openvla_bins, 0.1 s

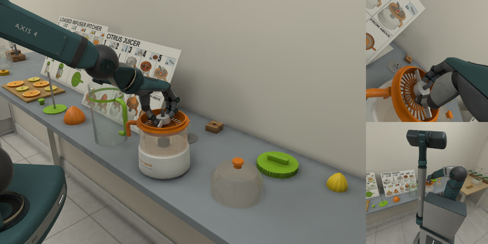R -52 -15 924, 24 84 50, 76 -48 45, 29, tips 15 22 124, 23 67 125, 7 66 124. Base. Camera 1398, -1 -90 -44

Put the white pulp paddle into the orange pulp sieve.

127 129 129 128 128 128 37 128 128 128 128 128 128 128 128 128 128 128 128
